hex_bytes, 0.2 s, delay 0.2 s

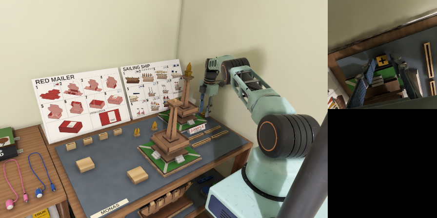R 283 623 1146, 1 100 0, 53 0 -85, 46. Base. Camera 674, 4 48 88, 100 -8 0

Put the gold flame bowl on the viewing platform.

8057FF803800800800AB2800800800
